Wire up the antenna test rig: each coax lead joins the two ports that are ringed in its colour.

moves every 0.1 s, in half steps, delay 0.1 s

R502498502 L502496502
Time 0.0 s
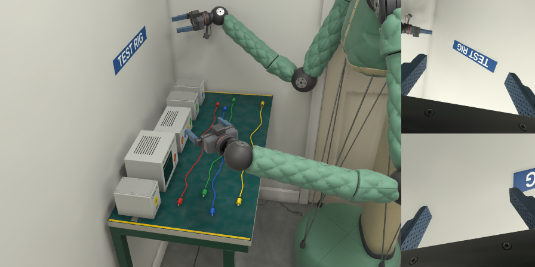C535 R460671711403507477524511403110e609726666 L492693530453508588412503453110e642712468

B500502498
B499508494
B498516489
R504494496 B498524483
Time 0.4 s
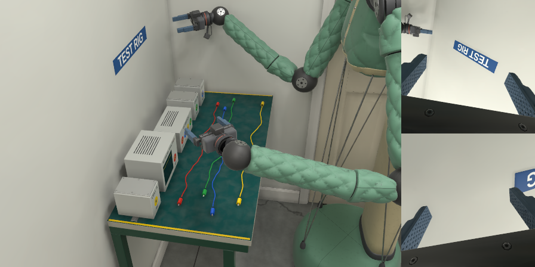C535 R462671712403507479522511403110e610726663 L491692530455508589411503454110e639712465

B498531478
B497538474
B496544470
B496546467
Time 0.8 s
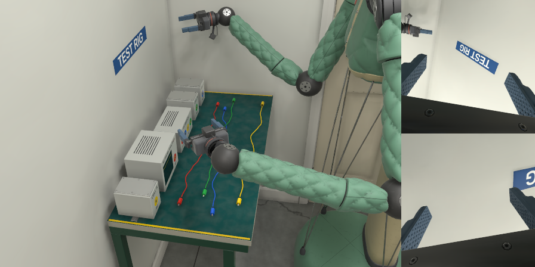C535 R470671711401507486514511402110e613726652 L484693528462508592408503461110e627712451

B497549465
B497551464
B496549465
B496547467
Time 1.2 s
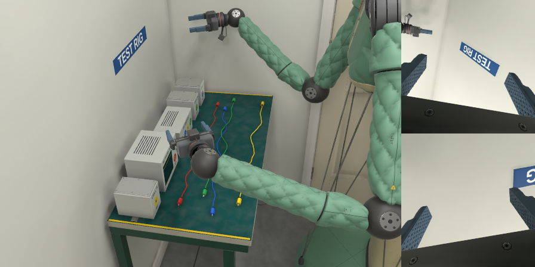C535 R480671710400507497504511401110e617726636 L475693526471507596404503471110e609712436

B497546468
R505498503 B497541471
B497534476
B498527481
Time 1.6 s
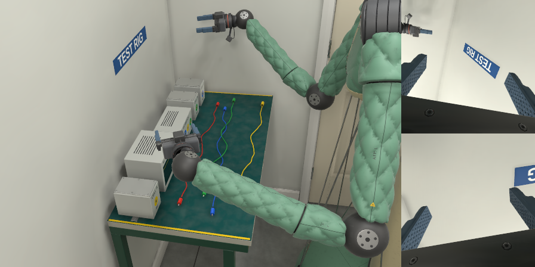C535 R488671708400507506495511401110e618726623 L467693525480507598402503480110e593712424

B498520486
B499512491
hold
hold
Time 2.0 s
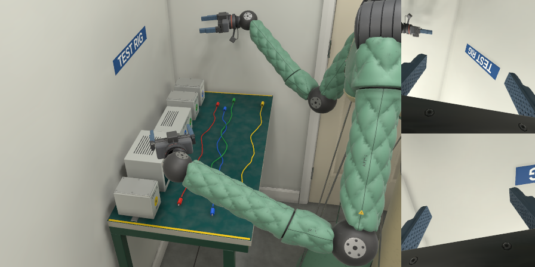C535 R491671708401507509492511401110e618726619 L465693526483508598402503483110e587712420

hold
hold
hold
hold
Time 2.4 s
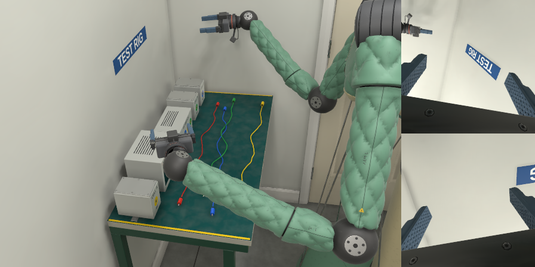C535 R491671708401507509492511401110e618726619 L465693526483508598402503483110e588712420

hold
hold
hold
R507500502503500497460 L508498504496500501460
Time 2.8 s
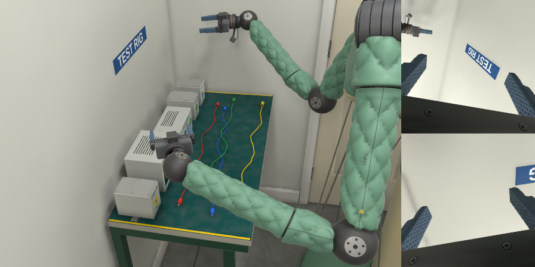C535 R491671708401507509492511401110e618726619 L465693526483508598402503483110e588712420

R512504498508502493460 L510504505490498501460
R520510495513504487460 L515510507482498502460
R525516493519506481460 L523516511473498503460
R527522493524506477460 L525520512468498505460
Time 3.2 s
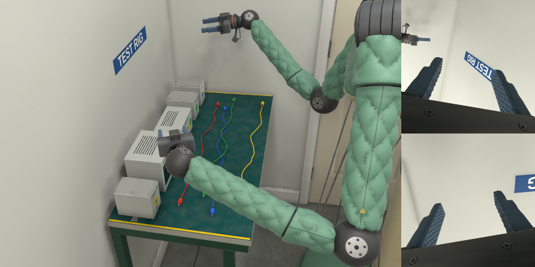C535 R494673707402516512491521403056e622727619 L467695528481520596402499481069e586707414

R527526493526504472472 L527526516463498504460
R528528495526502472500 L525526517463498504481
R527530497524502473500 L525528517463498504500
R525532493524500471500 L527530516463498502500
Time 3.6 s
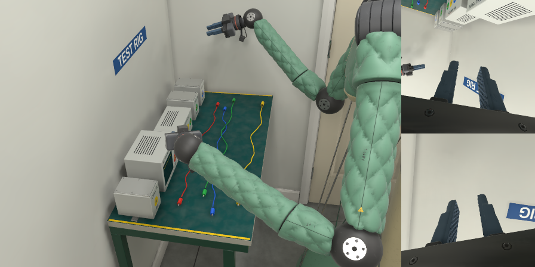C535 R500680705407532520495541409028e629729622 L472702531479544587402491481028e580696403

R525534493523500469500 L526530514461500503500
R523534494524498471500 L524532515463502502500
R523534494524498471500e526500531 L524534515463502502500
R521536495521496469500 L522534514463502502500
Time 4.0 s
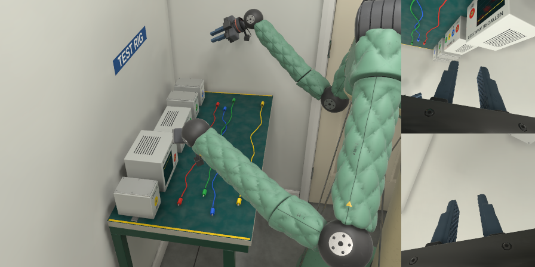C535 R504688704416548526507557418028e635730627 L477710534478566572402484485028e571689400

R521540495521494468500 L522534516463502502500
R520542495519494468500 L522538514462502500500
R518542496519494468500 L522538514462502500500
R515544495519492468500 L522540514461504498500
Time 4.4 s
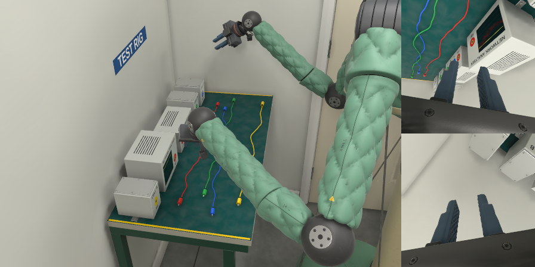C535 R508697703429563532526565428028e640730633 L481719537478584550402480491028e562689405

R515544495517492469500e511492538 L520540514463504498500
R515546495516490467500e508490542 L519542512463504498500
R513548495515490465500e503488539 L519544512463504498500
R511550496514490466500e498488537 L518546511463504498500
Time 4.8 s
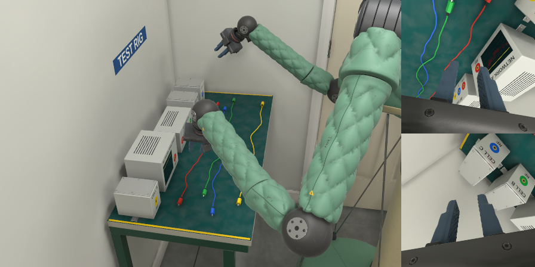C535 R510708701444574536546564439028e644728641 L485729540481595526402480500028e553693414

R509552497514488466500e496488537 L518550511463506496500
R509556497512488466500e493488534 L517552511462506494500
R507556496510488467500e488486534 L514552510465504495500
R505558496509486465500 L514556510465504495500
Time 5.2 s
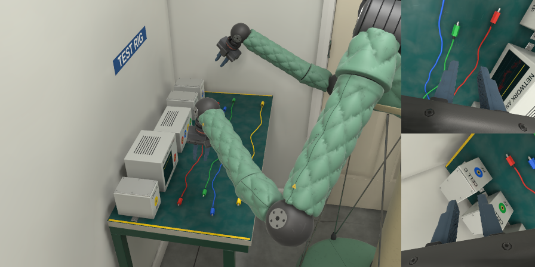C535 R511721700461583539567555450028e644726648 L488740542485599500402485509028e545698426

R504560499507486464500 L515560507462504494500
R501564497505486466500 L513562506463504491500
R501568497505484465500 L510568505463506491500
R499572498505484465500e469482526 L510570503466506493500
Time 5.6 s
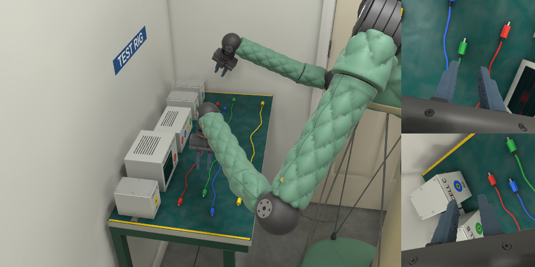C535 R511735700480589541584537461028e641723653 L490755543490596474401494515028e541703440

R497576499503486465500e464480523 L509568501472504493500
R494580500501486466500e455480517 L506550500482502496500
R491584499499484466500 L504532499489500499500
R489584499498486471500 L502514499
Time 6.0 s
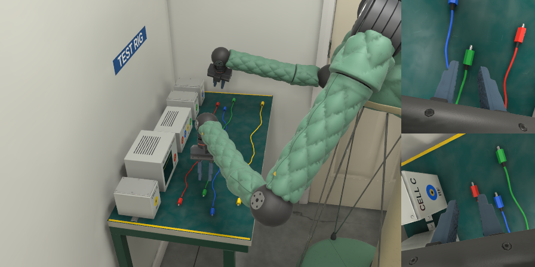C535 R509753700499591541595514472028e634720657 L491767543492591459402500518028e540706448

R487580500498488475500 L502502499500500500500
R490558501499492484500
R494536502499496492500
R501514502
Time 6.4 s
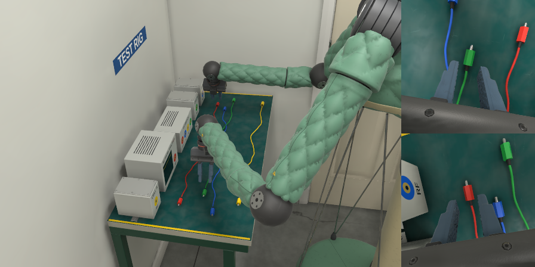C535 R507767701509591540597500477028e627718657 L491768543493591459402500518028e540706448

hold
R502498499
R502498499
hold
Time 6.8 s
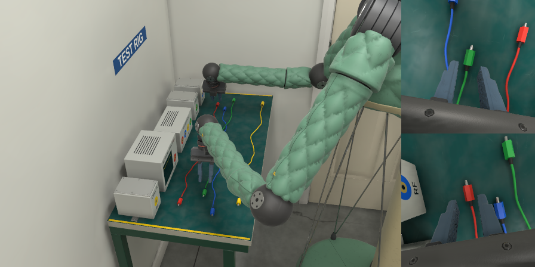C535 R507768700509591540597500477028e627718656 L491768543493591459402500518028e540706448

hold
R503496501 L503496501
R504494501 L504494501
L504494501
hold
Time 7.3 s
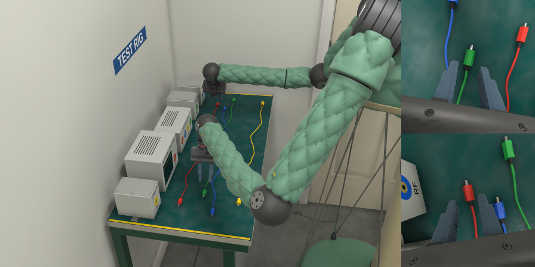C535 R507767700509591540597500477028e627718656 L491767543493591459402500518028e540706448

hold
hold
Re481502481
Re474512454
R501498497e470516438
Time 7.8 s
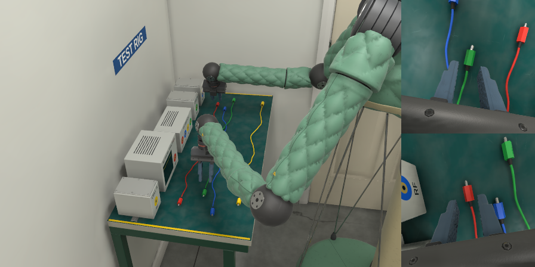C535 R507768701509591540597500477028e626720652 L491767543493591459402500518028e540706448

Re468512439
Re467510440
R503498501e467508440
Re465506440
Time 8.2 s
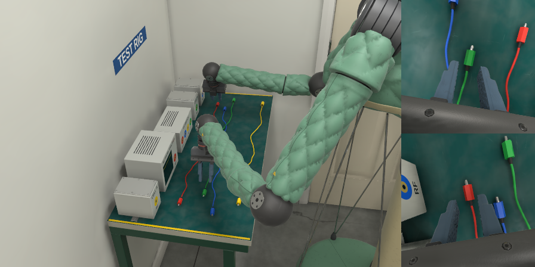C535 R507768700509591540597500477028e622723638 L491767543493591459402500518028e540706448

R503496501500500500500e468500456
Re479496482
R503498501
hold
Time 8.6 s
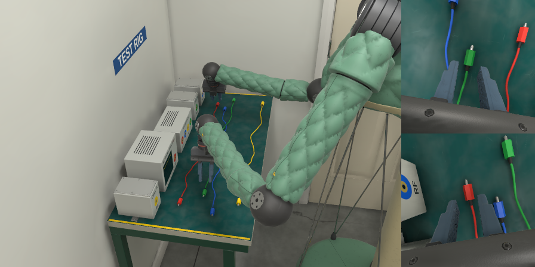C535 R507767700509591540597500477028e620724632 L491767543493591459402500518028e540706448

hold
hold
R503506503 L501502497
R504516507 L501510496
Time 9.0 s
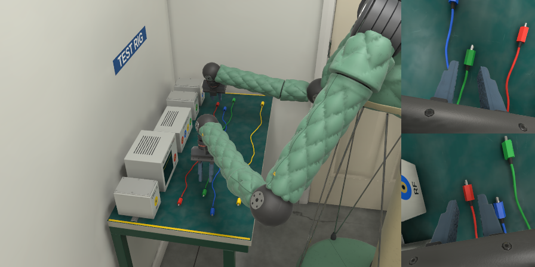C535 R507768701509591540597500477028e620724632 L491767543493591459402500518028e540706448

R506530511 L499520492e495498504
R505540515 L498528488
R505536513 L497532486500502500500
R505522509 L498532488
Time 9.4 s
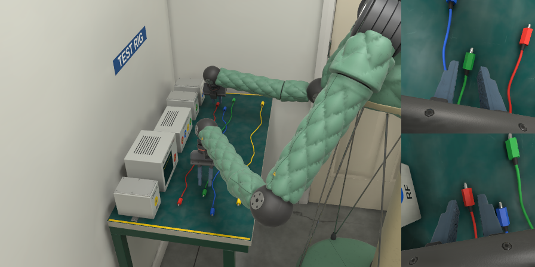C535 R507775703509591540597500477028e620724633 L490773541493591459402500518028e541706447

R504508505 L499522490
R503502501500502500500 L501512496
R502498499 L501504497
hold
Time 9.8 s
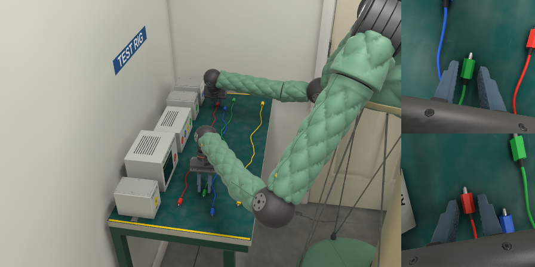C535 R508778704510591540597500477028e619724633 L489778539492591459402500518028e541706447

hold
R503496501500500500472
hold
hold
hold
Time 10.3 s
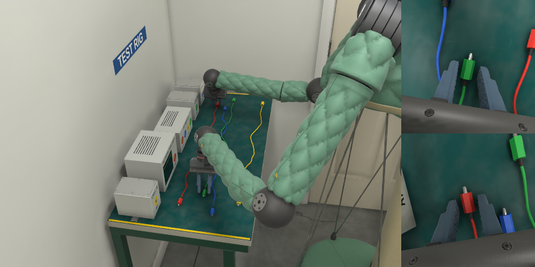C535 R508777704510591540597500476016e619724633 L489778539492591459402500518028e541706447

hold
hold
L503498501500500500472
hold
hold
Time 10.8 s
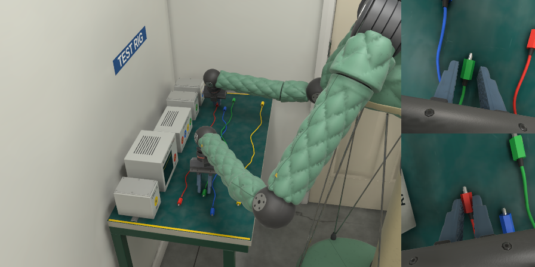C535 R508777704510591540597500476014e619724633 L489778539493591459402500518015e541706447

hold
hold
hold
R503484501500496500500
R502466499500490500500
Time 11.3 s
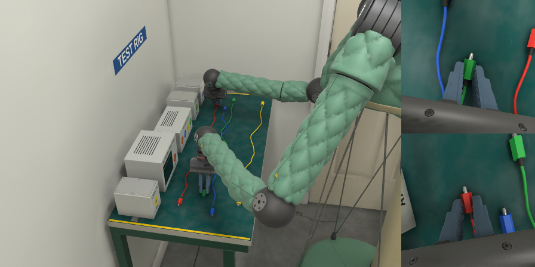C535 R508776704510591540597500478014e620724633 L489778539493591459402500518014e541706447

R499444492501480502500
R497428480501472502500
R493438460500468500500
R487456439499464498500e514504504
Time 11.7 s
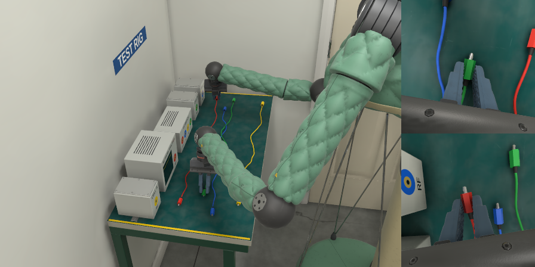C535 R506764699501591541600500497014e625725633 L489778539493591459402500518014e542706447

R482478422500462500500 L502496499
R481492414500462500500
R480496405498462501500
R480496405498464501500
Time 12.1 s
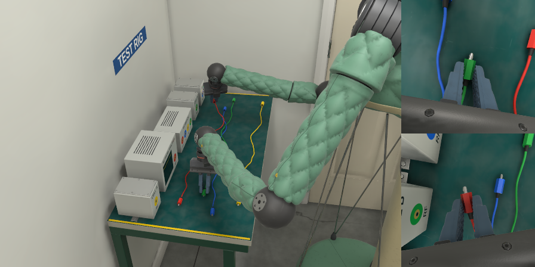C535 R502761680490591540597500525014e630728630 L489778539493591459402500518014e541706447

R481498407500464500500e507504489
R479496408500462500500e504502494
R480496405498462501500e502502493
R479496403498462501500
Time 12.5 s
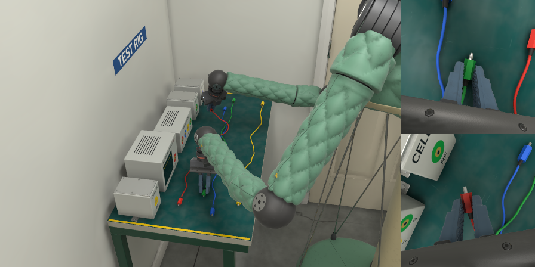C535 R497760659479591536586500551014e633729628 L489778539493591459402500518014e541706447

R481496407500462500500
R480496405500462500500
R480496405498464501500
R480494405498464501500
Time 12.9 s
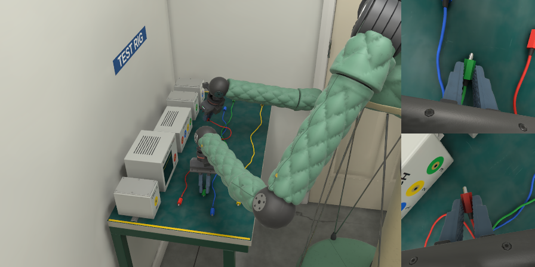C535 R492760638470591529568499573014e634730625 L489778539493591459402500518014e541706447

R483494407498462501500e485496499
R482496405498462501500e481496500
R478500410498462501500
R472504419500464500500
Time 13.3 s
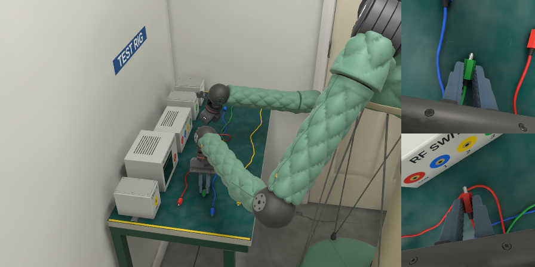C535 R487760618463591519545500589014e632730624 L489778539493591459402500518014e541707447

R461516437500464500500
R453528461498468501500
R459526485498478501500
R473518501499488503500
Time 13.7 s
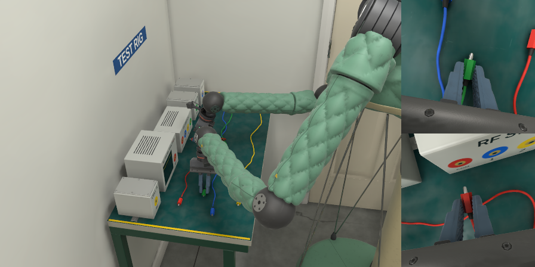C535 R478765608460591510524500597014e624727625 L489778539493591459402500518014e541707447

R487508505
R499502503500498500500
hold
hold
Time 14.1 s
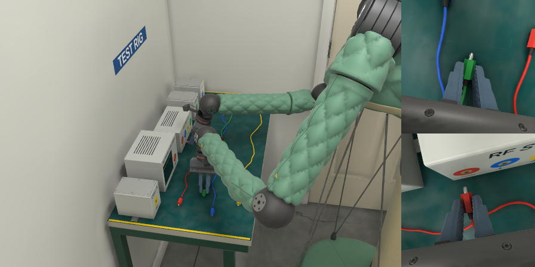C535 R476767609460591509521500598014e623727625 L489778539492591459402500518014e541707447

R498496507
R492494513
R487494513
R486496509
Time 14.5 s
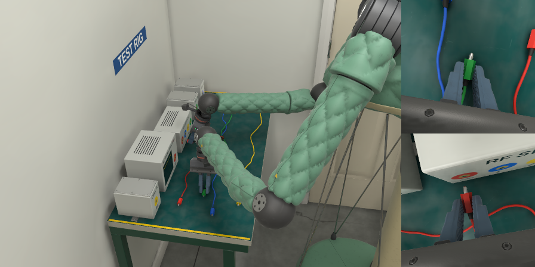C535 R474767610460591509521500598014e621726626 L489778539493591459402500518014e541707447

R487496506
R489496504
R487496505
R483496506
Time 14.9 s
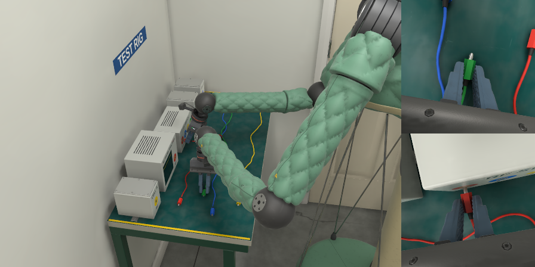C535 R471767611460591509521500598014e618725626 L489778539492591459402500518014e541707447

R479496507
R477496506
R479496505499500504500
R487496505
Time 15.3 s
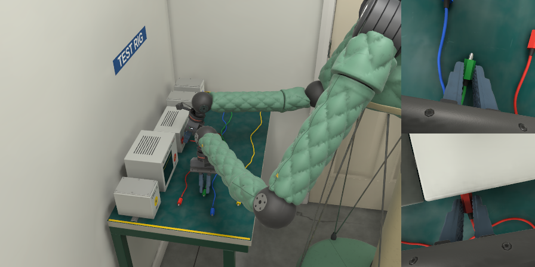C535 R469767612462592509521500598014e615724626 L489778539492591459402500518014e541707447

R492496503
R501496502
R504496501
R506496500
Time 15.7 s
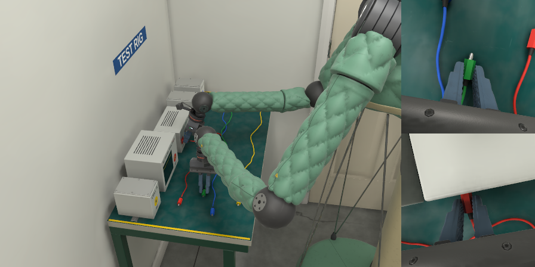C535 R470767612461592508521500598014e617724626 L489778539493591459402500518014e541707447

hold
hold
R504496501500500500514 L504496501
hold
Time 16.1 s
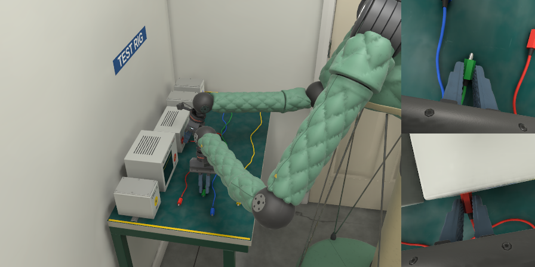C535 R470767612460591509521500598014e617724626 L489778539493591459402500518014e541707447

hold
hold
R506490500
R514478497500504500500
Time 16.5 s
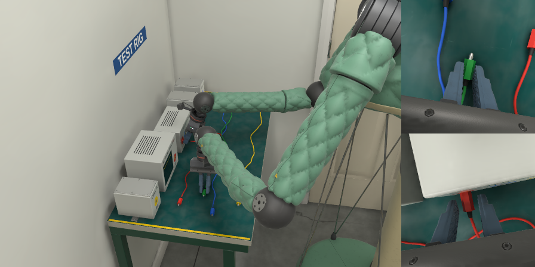C535 R470766612460591509521500598028e618724626 L489778539493591459402500518014e541707447

R530462500500510500500 L503490501500502500500
R547444507500518500500 L503476501500506500500
R557446529500526500500e530510500 L501452504500514500500
R556466559500534500500e530508507 L500428513500524500500e468474494
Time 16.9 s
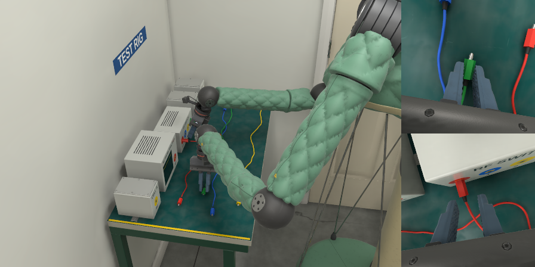C535 R479756614461591514533500594028e624727625 L489773540490591460403500524014e540705445

R551488582500538500500 L501426534500530500500e462476507
R547498587500538500500 L502444561500534500500e460486533
R546502592500540500500 L505466583500536500500e464498555
R546502590500538500500 L503484596500538500500e467504571
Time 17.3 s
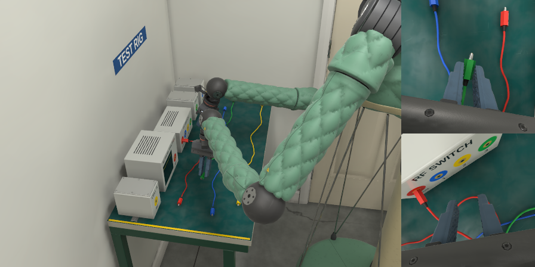C535 R489755632466591523559501581028e632729627 L489761551481591463412500547014e533702450

R548500591502538499500 L506492604500538500500e470504578
R548500589502538499500 L507494606500538500500e470502580
R546500586500538500500 L506494604501538502500e472500579
R547500587500538500500 L507494606501538502500e473500581
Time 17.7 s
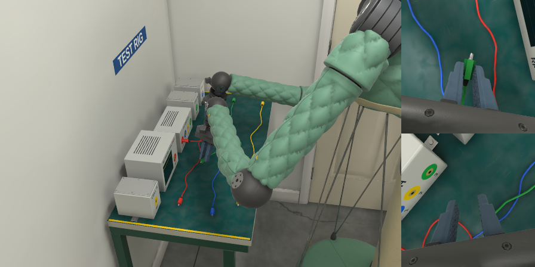C535 R499756652475591532579501561028e637730628 L490761574471591470429500570014e526702466

R549500587502538499500 L509494605500538500500e475498582
R548502589502540499500 L507496607502538499500e477496582
R547500587500538500500 L507496606502536499500e479492581
R547500587500538500500 L509494605500538500500e480490583
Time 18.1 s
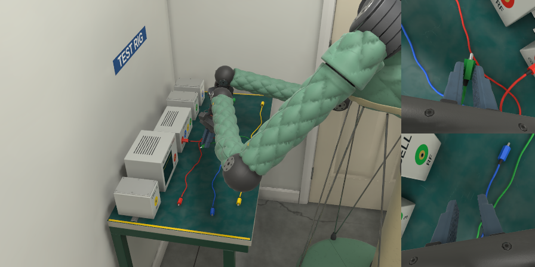C535 R508757671485591538593500536028e640731629 L491760597464591479451500587014e522701483

R550500589502538499500 L509494607500540500500e482488584
R549500587502538499500 L509494605502538499500e484488582
R549506587500538500500 L509494605503538501500e486486583
R548514585500538500500 L509494607501538502500e489484584
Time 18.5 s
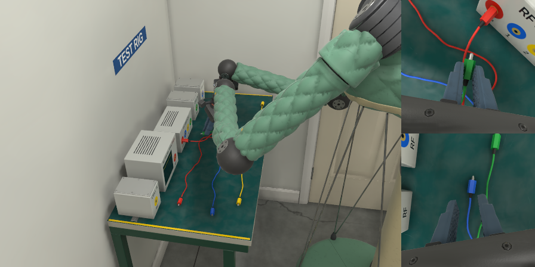C535 R519758690497591540600500507028e640730631 L493760620459591491478500598014e518699499

R545524582502536499500 L506496604500538500500e493482583
R543540576502534499500 L501500601502538499500e494480580
R532540557500528500500 L489510586502536499500e494480568
R523532536500518500500 L472522571502534499500e492480558
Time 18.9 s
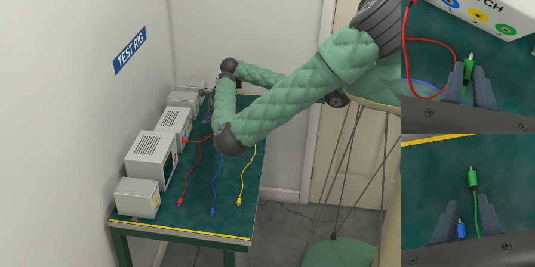C535 R527766707507591540598500482028e639729633 L492761642458591502506501600014e516694515

R512516517502508499500 L464528544502528499500
R506504504502504499500 L466524518502518499500
L478514503500510500500
L491504499
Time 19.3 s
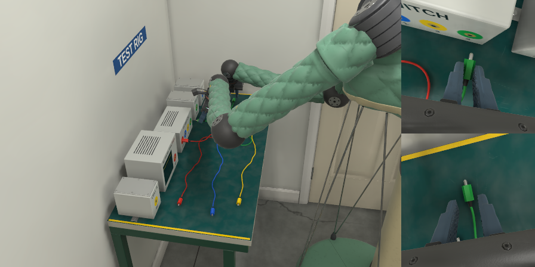C535 R529769709509591540598500478028e639729633 L485767649459591509521500598014e515692520

hold
hold
hold
hold
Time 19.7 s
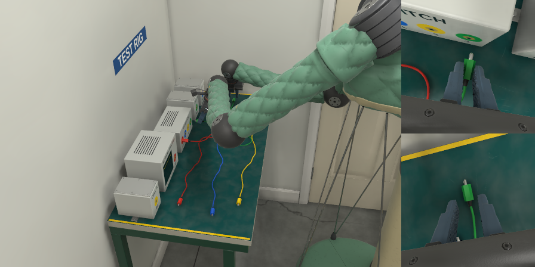C535 R529769709509591540598500478028e639729634 L485767649459591508522501598014e515692520

L501496496
R500494494 L500496494
L500496494
R501496496
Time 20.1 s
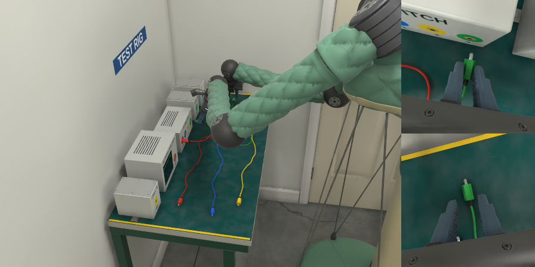C535 R529769709509591540598500478028e639729633 L485767648459591508522501598014e515692519

hold
hold
R501504502 L494498496502500499500
R502514506 L487500492
R504526511501500502500 L483500493502502499500
